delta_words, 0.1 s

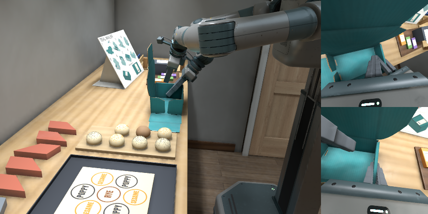R 69 459 1330, -61 79 5, 7 0 100, 9. L 49 368 1264, -19 86 48, 18 -45 87, 0. Base. Camera 489, 2 37 93, 100 -5 0

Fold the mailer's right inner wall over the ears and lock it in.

R right 1 up 2 away 4 tipaway 0 close 9 L right 4 up 2 near 70 tipnear 8 ccw 1 tipright 2 B500500500
